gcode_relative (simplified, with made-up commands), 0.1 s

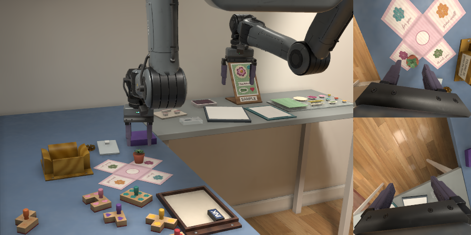R 531 -64 236, 0 0 -100, 0 100 0, 94. L 326 299 76, -1 0 -100, 0 100 0, 56. Base. Camera -984 275 561, 95 -7 -29, -7 -100 2

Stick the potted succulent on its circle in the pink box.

T2 G91 G1 X0.4 Y0.2 Z-0.6
